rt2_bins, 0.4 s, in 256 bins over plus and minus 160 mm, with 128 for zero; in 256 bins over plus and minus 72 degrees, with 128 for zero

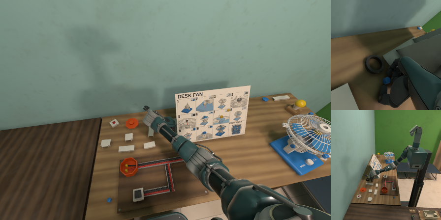R 597 -115 -5, 1 1 -100, 37 -93 0, 17, tips 17 24 106, 17 69 107, 7 44 74, -10 41 66, -22 40 59. Base. Camera 128 -16 723, 65 -12 -75, -19 -98 0

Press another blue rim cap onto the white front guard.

0 130 129 135 128 128 128 226 128 132 127 128 125 128 128 128 128 128 128 128 128 128 128 128 128 128
